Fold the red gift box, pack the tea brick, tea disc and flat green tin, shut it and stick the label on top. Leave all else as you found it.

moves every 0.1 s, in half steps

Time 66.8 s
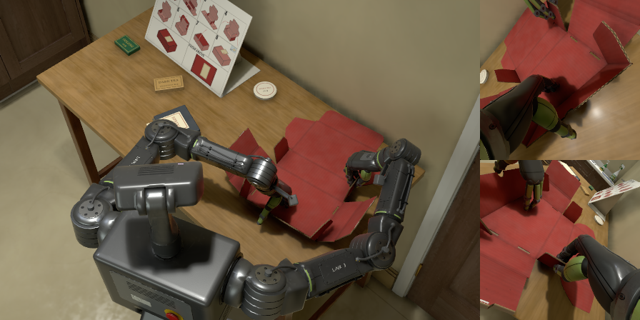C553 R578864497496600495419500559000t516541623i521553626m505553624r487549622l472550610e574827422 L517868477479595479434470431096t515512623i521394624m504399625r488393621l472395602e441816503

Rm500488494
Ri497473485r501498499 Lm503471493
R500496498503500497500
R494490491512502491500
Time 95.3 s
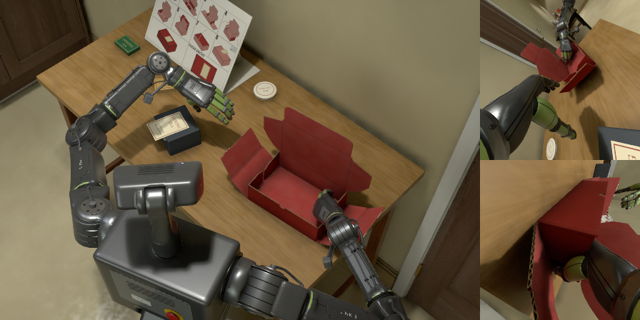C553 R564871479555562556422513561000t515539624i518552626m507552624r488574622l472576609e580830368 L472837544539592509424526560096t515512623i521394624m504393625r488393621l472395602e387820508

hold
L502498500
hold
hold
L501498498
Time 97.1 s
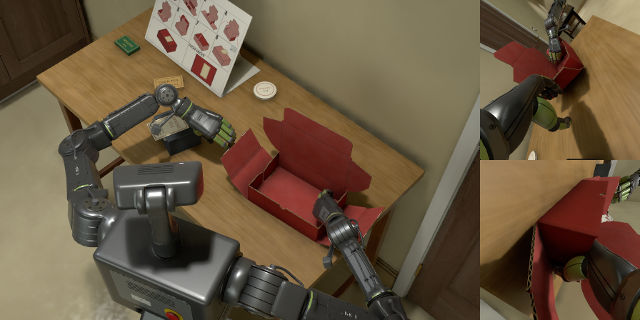C553 R564871479555562556422514561000t516539624i518552626m507552624r488574622l472576609e580830368 L476854531539592509424526559056t515488624i521418625m504417625r488417622l473415609e381829503

L548472466502498500500t500497500i500503500
L551470472509496494500t500503500i500499500m500501499
L552472478514496489500e514492507
L555472481516496488500m500499500
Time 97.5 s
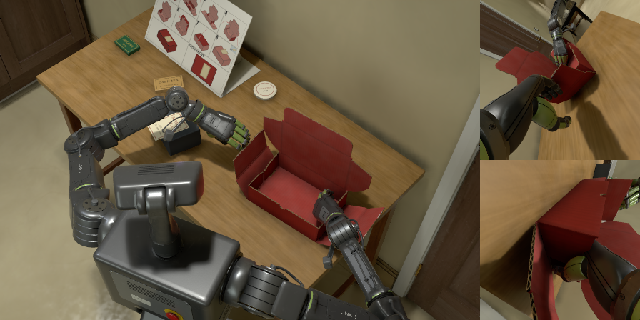C553 R564871479555562556422514561000t516539624i518552626m507552624r488574622l472576609e580830368 L489848524543589517423526559054t515487624i521418625m504418625r488418622l473415609e385828505

L554472483518494488500t500502500
L555480481519494485500
L557486481519494483500
L559494480519494485500
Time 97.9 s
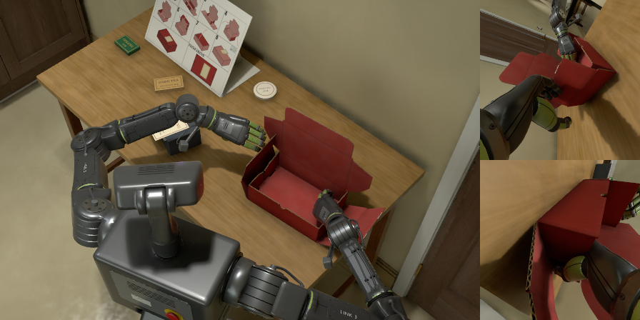C553 R564871479555562556422513561000t516539624i518552626m507552624r488574622l472576609e580830368 L501843521551580531423526559055t515488624i521418625m504419625r488418622l473415609e389828506

L561500480519494485500
L559510480519494485500m500499501
L557518479517494486500
L550528476510496491500
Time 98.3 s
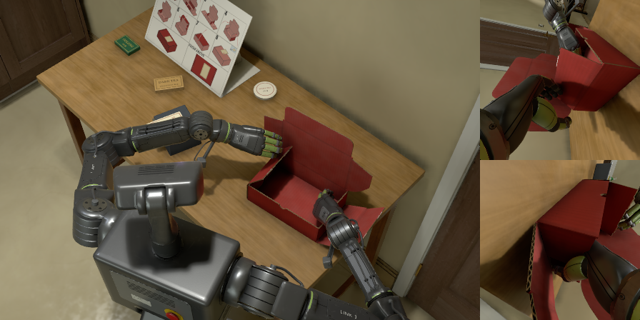C553 R564871479555562556422514561000t516539624i518552626m507552624r488574622l472576609e580830368 L514846517557570543423526559054t515488624i521420625m504417626r488418622l473415609e396832506

L540538476507498496500m500501499
L522544480512500507500i500497500
L507540486515500519500i501496500
L502524491510500516500
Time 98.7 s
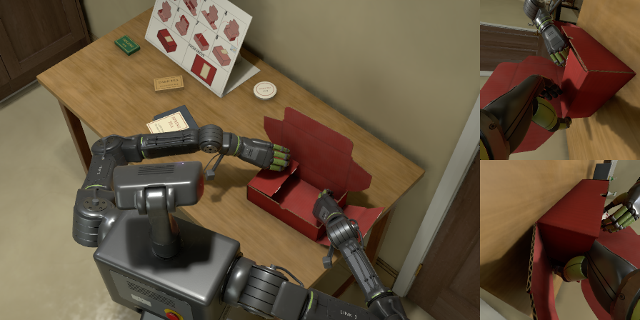C553 R564871479555562556422514561000t516539624i518552626m507552624r488574622l472576609e580830368 L518854513552570549422515560055t515488624i520418625m504419625r488418622l473415609e401836505

Li501498500
hold
Li501499501
L500502502t500495500i501505500m500504500r500505500l500504500
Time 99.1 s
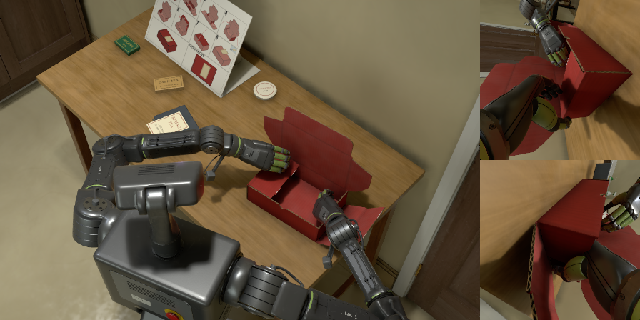C553 R564871479555562556422514561000t516539624i518552626m507552624r488574622l472576609e580830368 L518854513551570550421514560055t515488624i521417625m504419625r488418622l473415609e402835506

L500510502505500505500
L501518504509500510500t500495500m500504500r500505500l500504500
L501520504509500510500t500496500i500505500m500504500r500505500l500504500
L500520502509500510500t500496500i500505500m500504500r500505500l500504500
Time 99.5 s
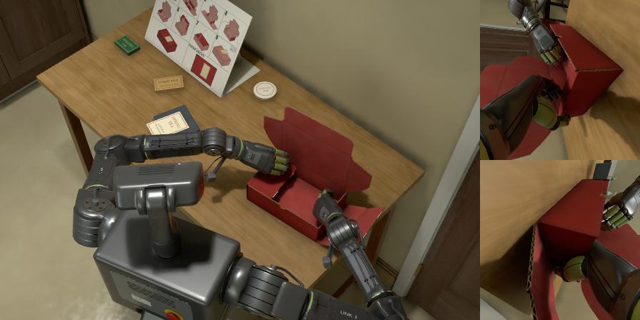C553 R564871479555562556422514561000t516539624i518552626m507552624r488574622l472576609e580830368 L517858514547570553421506561045t515482624i521421625m504424625r488425622l473421609e403835506

L500522502509500510500m500504500r500505500l500504500e507494503
L499522502506500509500t500496500i501500500m500504500r500505500l500504500
L497522503500500508500i500498500m500504500r500505500l500504500
L496520501492500508500t500496500m500504500r500505500l500504500
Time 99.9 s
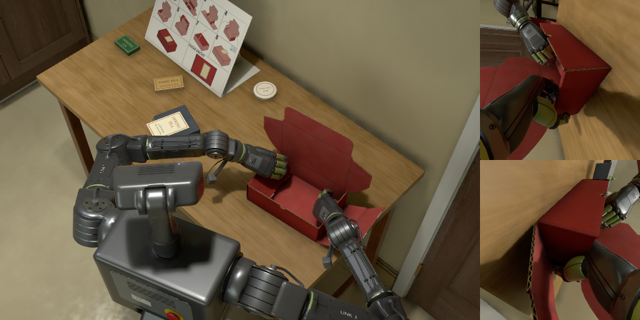C553 R564871479555562556422514561000t516539624i518552626m507552624r488574622l472576609e580830368 L517862514543572555421500561039t515478624i520420625m504429625r488431622l472426609e405835506

L496518501490500511500t500496500m500504500r500505500l500505500
L496518501488500511500t500496500i501500500m500499500r500505500l500505500
L496516499486498511500t500496500m500499500r500505500l500505500
L494514499486498511500t500496500r500505500l500505500
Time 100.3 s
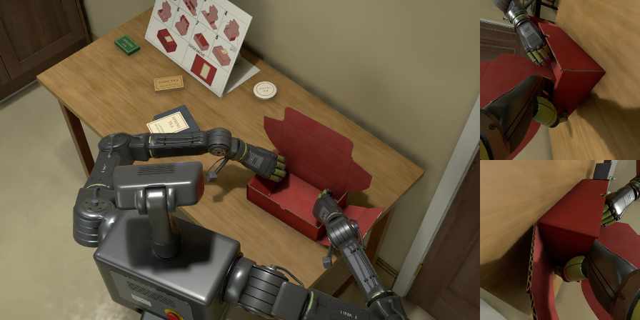C553 R564871479555562556422514561000t516539624i518552626m507552624r488574622l472576609e580830368 L516865513537580548420500561035t515473624i521420625m504427625r488436622l472432609e406834506

L494512499488500509500t500496500r499500500l500505500
L494512501492500508500t500496500l500506500
L495510503495500505500t500496500r500501499l500506500
L497508505l500506500
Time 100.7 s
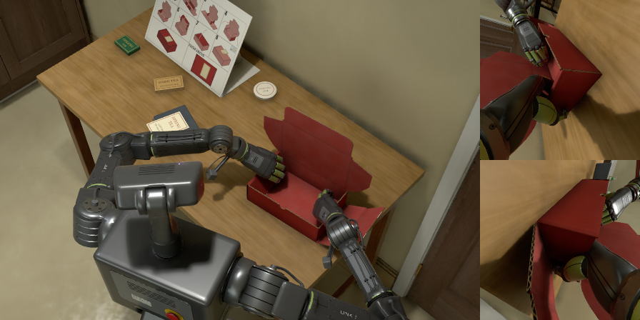C553 R564871479555562556422514561000t516539624i518552626m507552624r488574622l472576609e580830368 L515867513534583544421500561030t515469624i521420625m504428625r487434622l472440609e407833507

L495506505498500499500t500497500r501502500l500506500
L495502503495500497500t499496500r501501500l500506500
L497500505495498497500t500493498i499504500m500502500r501495500l500491500
L497498507495498495500t502477490i499514498m500507498l502486499
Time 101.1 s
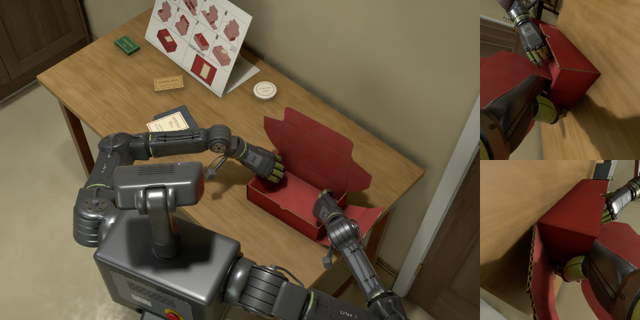C553 R564871479555562556422514561000t516539624i518552626m507552624r488574622l472576609e580830368 L514867513535584542421502561027t515467625i521421625m504428625r487433622l471441610e406834506

L497496505492498492500t505463480i499522495m501512496
L499494502491500488500t506463479i500521495m501514495r500500499
L500494500491500490500i500521495m501516495r500507498l500500499
L500496500494500493500t506467481l500502500
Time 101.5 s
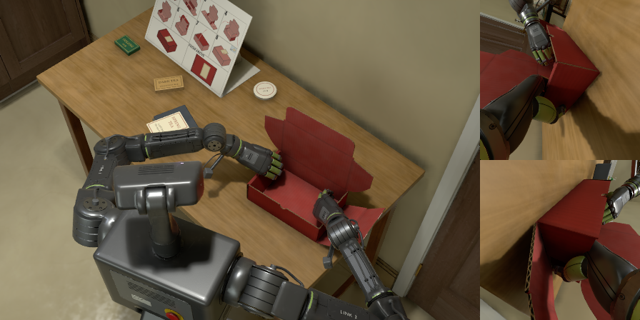C553 R564871479555562557422514561000t516539624i518552626m507552624r488574622l472576609e580830368 L513867514541583537421512560014t515459622i521429624m505430625r488430621l473429609e403836505

L502496500497500495500i499519495
L503498497t506467481i499517495m500515495r501506499l500502500
hold
Lt505470483i500510497m500511496r500506499l500503500
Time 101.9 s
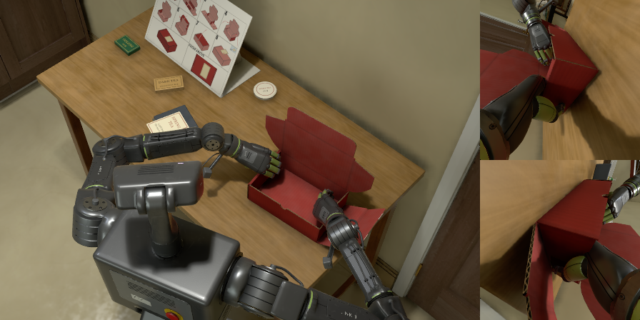C553 R564871479555561557422514561000t516539624i518553626m507552624r488574622l472576609e580830368 L513867515542583536421514560004t515455621i521437623m505436624r488433621l473430609e402836505

L505498495500500500500t505472485i500508497m500510496
L507500496509500502500t504479490i500504499m500508497
L507502496517498504500t503484493i499501500m500507498
L508502498522498505500t502488495i499500500m500506498r501504499
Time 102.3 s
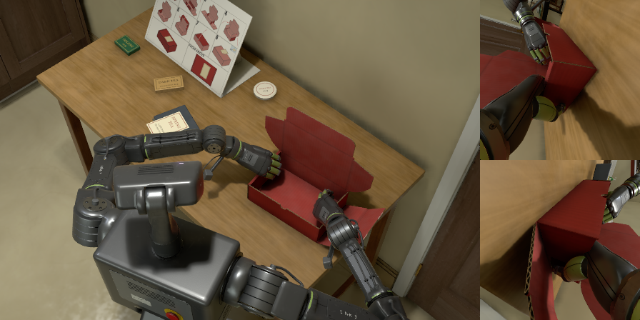C553 R564871479555561557422514561000t516539624i518553626m507552624r488574622l472576609e580830368 L513867515540581543421506561005t515455622i521436624m505436624r487434621l473432609e403836505

L506502501523498503500t502490496i500499500m499505498
L507504503521500495500t501492497i500499500
R504520499 L507506504520500489500
L507512503514500491500t500493498m500505499r500502499
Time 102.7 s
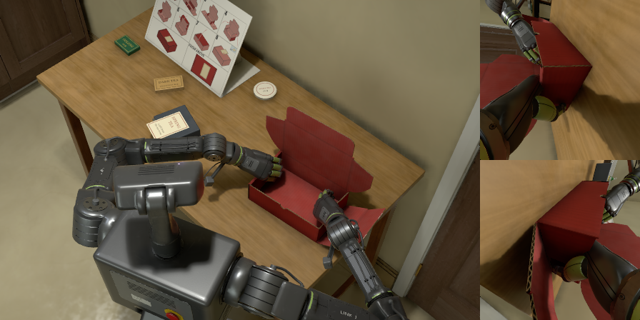C553 R565871479555562556422514561000t516539624i518553626m507552624r488574622l472576609e580830368 L514868515542572555421500561006t517456622i521435624m504436624r488435621l473433609e402837505

L504518501t499494498m500504499
Lr500501500
L502518501
L502518501t499493498
hold
Rt502510497i500497499m500497499 Lt499493498m501503499
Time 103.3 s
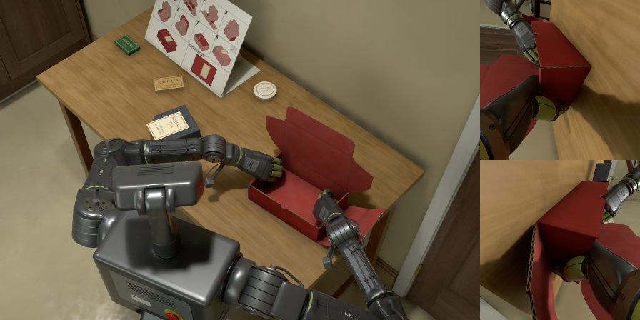C553 R565871479555562556422514561000t516539624i518553626m507552624r488574622l472576609e580830368 L515868515543572555421501561007t516458623i521435624m503437624r488436621l473433609e402838505

R504518499t501503499i500499500m500499500
R504516499t500499500i500501500m500501500r500501500l500501500
R504514501t500497500i500503500m500503500r500504500l500504500
R504510501t500496500i499506500m501505500r500506500l500506500
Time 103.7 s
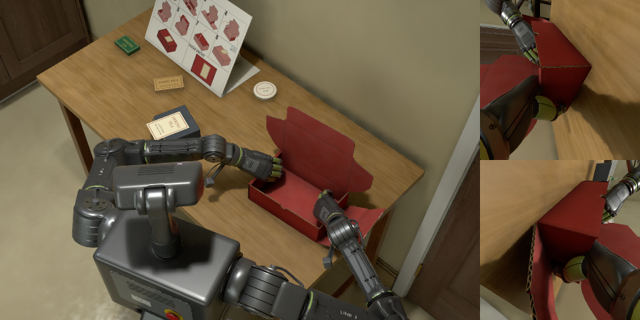C553 R565871479555562556422514561003t515536624i518554626m507554624r488576622l472579609e580830368 L515868515543572555421501561007t515458623i521435624m504437624r488436621l473433609e402838505

R504508501t500483500i500517501m501513501r500515500l500515499
R502506501t500469499i501527500m501522501r500519500l500519496
R502504501t500468498m499517501l501512497
R504496501t500474497i502515499m499512500r500505499l501502500
